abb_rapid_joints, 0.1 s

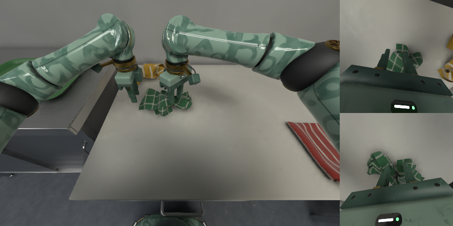R joints 114 13 -90 83 133 -114 62, 560 -22 886, 0 -1 -100, -71 70 0, 35. L joints 100 29 -70 92 134 -136 22, 573 140 888, 1 0 -100, 100 0 1, 36. Torso joints 168. Base. Head 0 50. Camera 225 0 1194, 64 0 -77, 0 -100 0
T_ROB_R: MoveAbsJ [113.7,12.7,-89.7,82.7,133.3,-113.5,62.0], vmax, fine, tool0;
T_ROB_R: g_MoveTo 34.5;
T_ROB_L: MoveAbsJ [99.5,28.7,-69.5,92.0,134.2,-136.1,22.0], vmax, fine, tool0;
T_ROB_L: g_MoveTo 35.8;
Set_torso [168.2];
Set_base [0.0,0.0,0.0];
Set_head [-0.1,50.0];

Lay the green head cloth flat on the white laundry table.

T_ROB_R: MoveAbsJ [112.4,8.6,-90.1,77.4,132.1,-112.0,62.9], vmax, fine, tool0;
T_ROB_L: MoveAbsJ [97.7,26.5,-68.9,89.3,131.1,-135.4,20.2], vmax, fine, tool0;
Set_base [0.0,0.1,0.0];
